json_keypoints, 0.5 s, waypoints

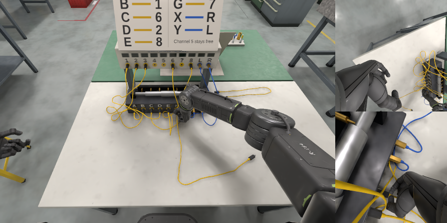R 595 -44 31, 30 65 -69, -20 -67 -72, 0, tips 11 31 91, 16 43 92, 6 38 52, -9 36 47, -18 35 42. L 359 439 238, 36 -92 -16, -1 -17 99, 23, tips 14 -15 91, 14 -64 92, 6 -37 62, -8 -34 55, -18 -33 50. Base. Head 0 53. Camera 124 2 675, 61 0 -79, 0 -100 0
{"right": {"points": [558.9, -122.4, 114.3, 597.4, -37.6, 38.1, 593.5, -51.0, 23.8], "thumb": [10.7, 30.9, 90.6], "index": [15.9, 43.3, 91.8], "middle": [5.8, 38.1, 52.2], "ring": [-8.7, 36.4, 46.7], "little": [-18.2, 34.9, 42.5]}, "left": {"points": [316.0, 549.8, 256.9, 359.0, 435.7, 259.1, 359.2, 443.1, 216.6], "thumb": [13.6, -14.5, 90.7], "index": [13.5, -63.9, 91.5], "middle": [5.5, -36.7, 62.2], "ring": [-8.4, -34.1, 55.1], "little": [-18.0, -33.1, 50.1]}, "base": [0.0, 0.0, 0.000], "head": [-0.002, 0.919]}

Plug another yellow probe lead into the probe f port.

{"right": {"points": [568.8, -122.9, 116.7, 607.5, -38.1, 40.6, 603.6, -51.5, 26.3], "thumb": [16.0, 44.5, 82.7], "index": [19.1, 29.3, 81.9], "ring": [-8.8, 36.6, 46.3], "little": [-17.8, 34.9, 42.5]}, "left": {"points": [315.2, 550.1, 257.0, 358.2, 436.0, 259.3, 358.4, 443.6, 216.3], "thumb": [13.2, -13.7, 91.4], "index": [13.5, -64.3, 91.5], "middle": [5.5, -36.7, 62.3], "ring": [-8.6, -34.2, 54.3], "little": [-17.8, -33.1, 49.6]}, "base": [-0.3, 0.0, 0.000]}
